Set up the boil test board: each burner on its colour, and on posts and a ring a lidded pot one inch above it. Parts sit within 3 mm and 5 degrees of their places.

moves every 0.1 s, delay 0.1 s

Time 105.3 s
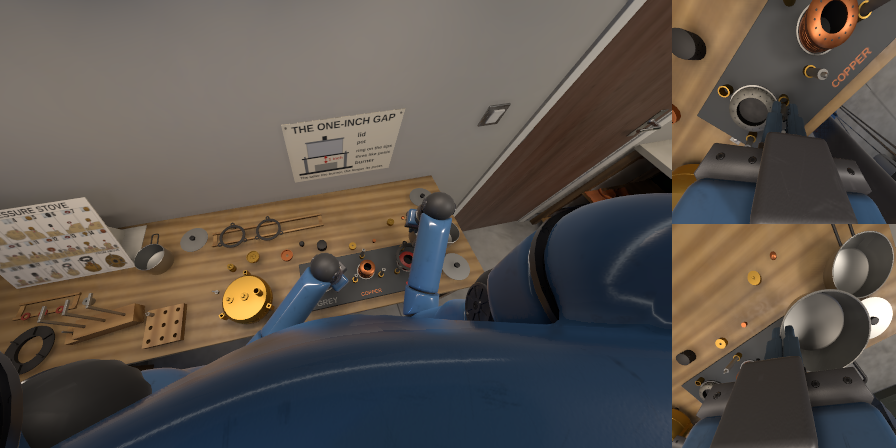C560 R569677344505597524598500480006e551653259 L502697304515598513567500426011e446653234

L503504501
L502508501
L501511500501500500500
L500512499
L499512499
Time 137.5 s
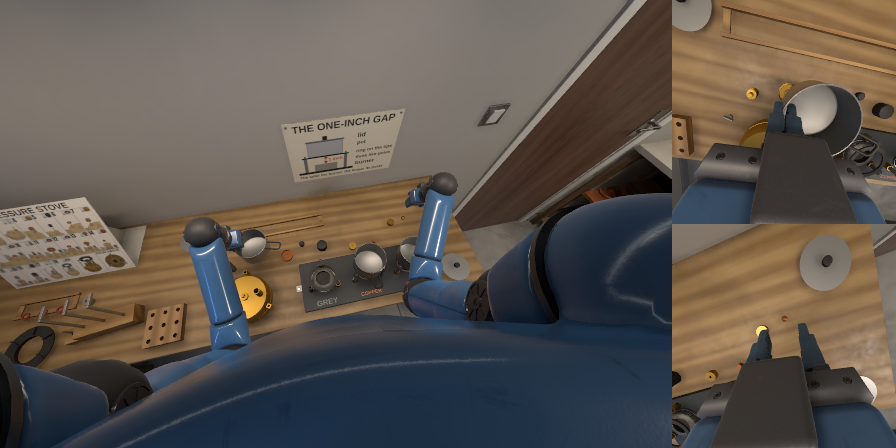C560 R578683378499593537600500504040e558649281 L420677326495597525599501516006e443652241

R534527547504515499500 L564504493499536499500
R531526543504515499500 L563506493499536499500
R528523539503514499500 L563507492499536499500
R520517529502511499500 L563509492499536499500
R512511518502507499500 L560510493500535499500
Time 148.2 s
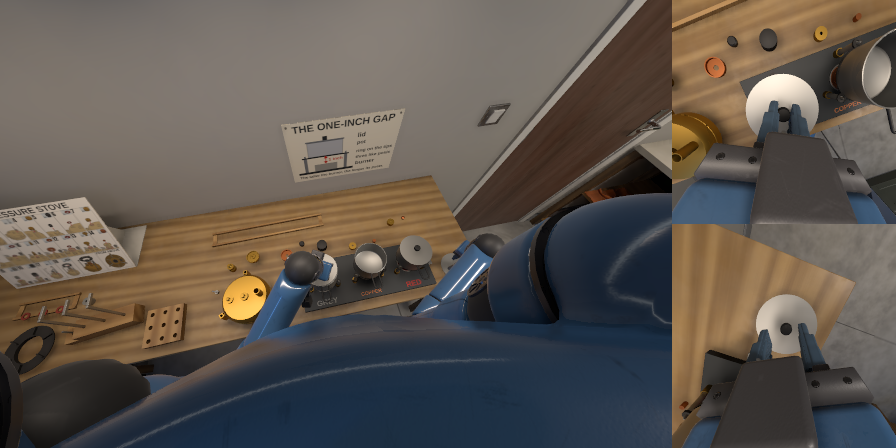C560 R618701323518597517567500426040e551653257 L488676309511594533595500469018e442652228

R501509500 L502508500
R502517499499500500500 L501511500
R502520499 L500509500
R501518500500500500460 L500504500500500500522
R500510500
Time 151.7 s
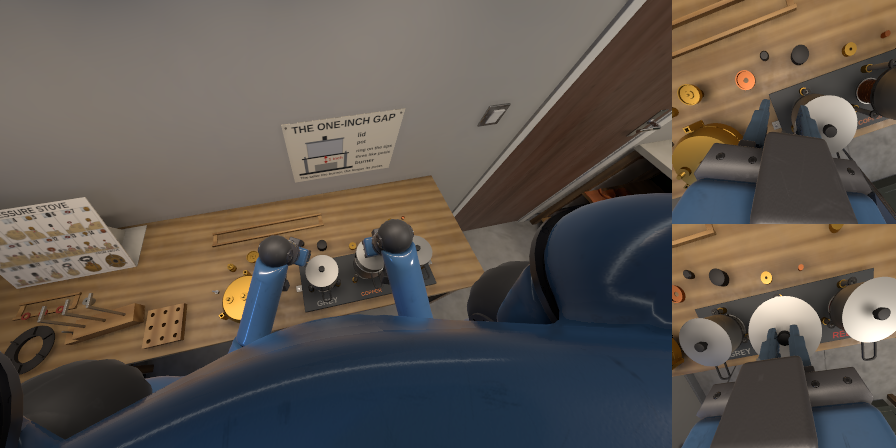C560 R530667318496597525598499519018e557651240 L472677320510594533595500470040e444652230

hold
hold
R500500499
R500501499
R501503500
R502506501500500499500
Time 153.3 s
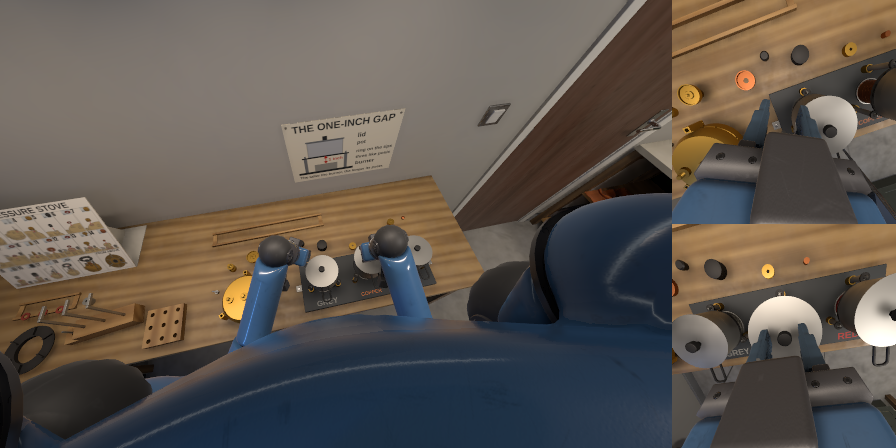C560 R529673317496597523598499521040e559650237 L472677319510594533595500470040e444652229

R500491499
R501483501501500500500
R507483510503500501500
R514486519505499501500
R523490529509497502500
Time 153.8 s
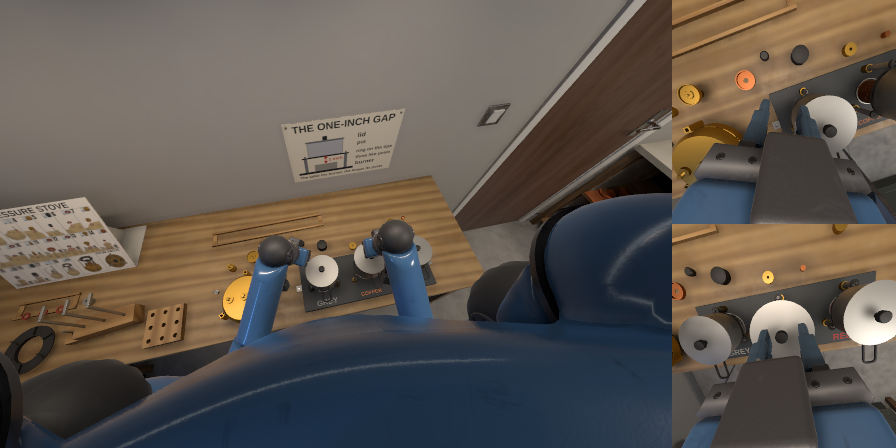C560 R531666320495596526598499521040e557651240 L472677320510594533595500470040e444652230

R531493535512496503500
R538494534508499501500
R540494530502503500500
R531495523
R519497516499502499500
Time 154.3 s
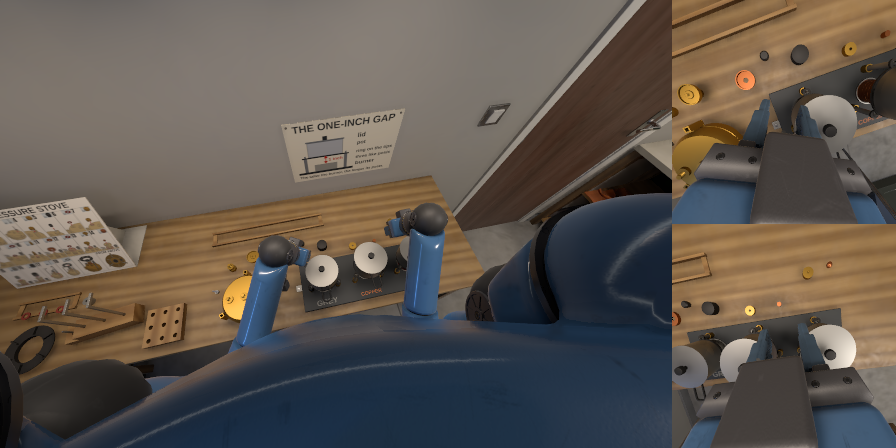C560 R549662337492592537598500522040e550652247 L472677320510594533595500470040e444652230

R509498508
hold
hold
hold
hold
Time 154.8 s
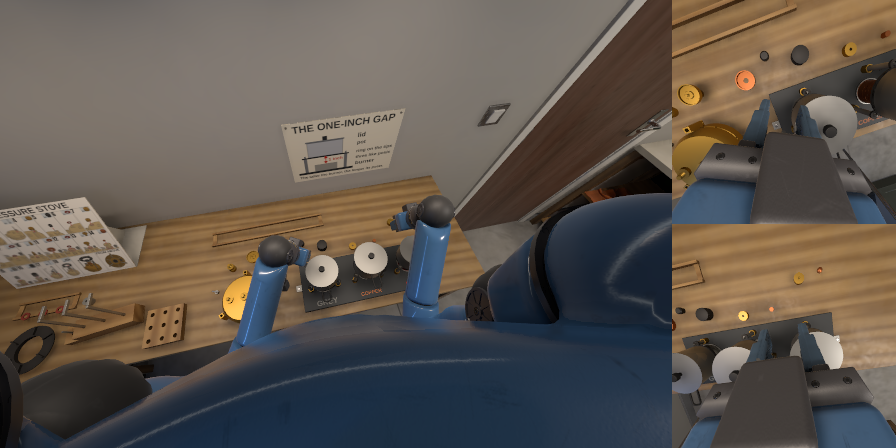C560 R553662340493593537598499521040e550652253 L472677320510594533595500470040e444652230

hold
hold
hold
hold
hold
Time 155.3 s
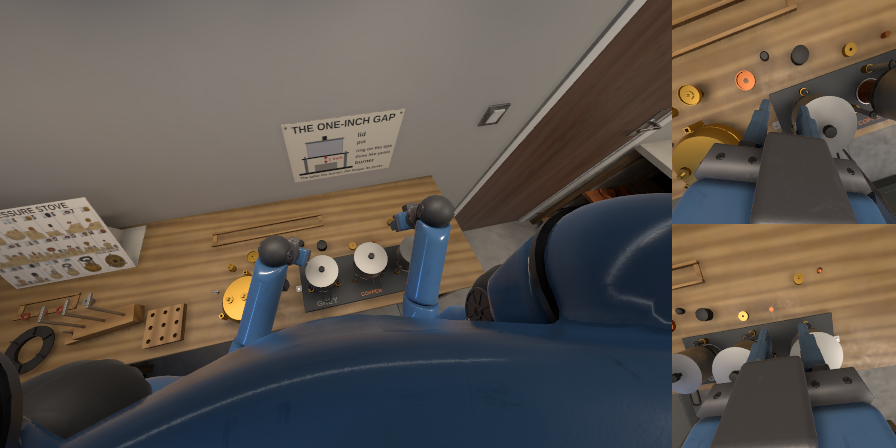C560 R553662340493593537598499521040e550652253 L472677319510594533595500470040e444652229

hold
hold
hold
hold
R500500500
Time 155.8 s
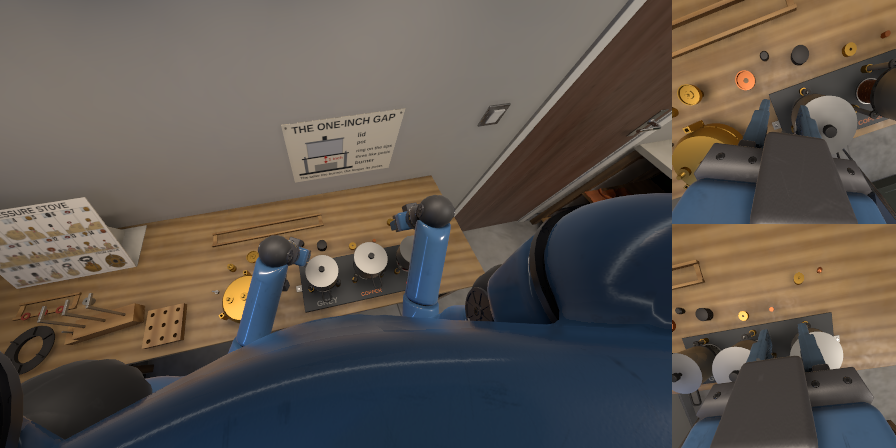C560 R553662340493593537598499521040e550652253 L472677320510594533595500470040e444652229

hold
hold
hold
hold
hold
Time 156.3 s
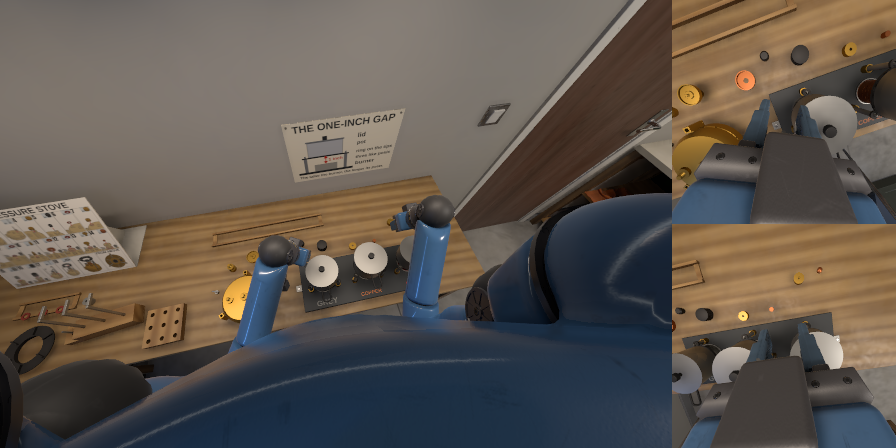C560 R553662340493593537598499521040e550652253 L472677320510594533595500470040e444652229

done
